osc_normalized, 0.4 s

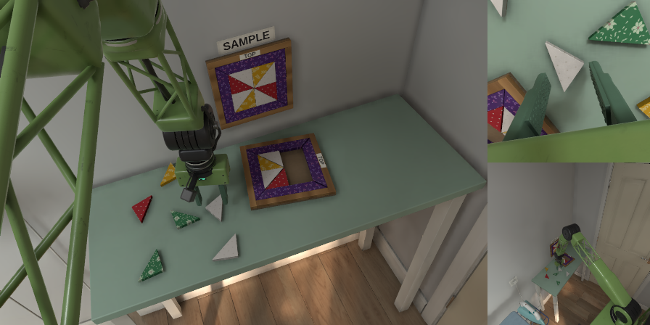R 883 -46 32, 0 0 -100, 4 100 0, 52. Base. Camera 333 -199 759, 67 8 -74, -2 -99 -12

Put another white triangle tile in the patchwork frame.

[0.001, 0.005, -0.006, -0.007, -0.005, 0.010, 0.00, 0.000, 0.000, 0.000]
